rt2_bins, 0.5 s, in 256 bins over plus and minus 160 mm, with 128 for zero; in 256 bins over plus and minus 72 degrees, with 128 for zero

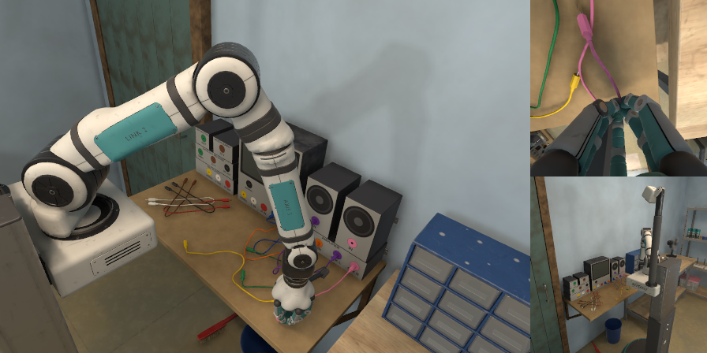R 385 -329 51, 0 0 -100, -93 -37 0, 0, tips 0 -6 147, 11 -1 147, 4 6 150, -7 7 149, -10 -2 151. Base. Camera -96 -623 853, 63 55 -55, 69 -72 7

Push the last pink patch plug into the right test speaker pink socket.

0 144 123 175 128 128 142 237 128 128 128 128 128 128 128 128 128 128 128 128 128 128 128 128 128 128
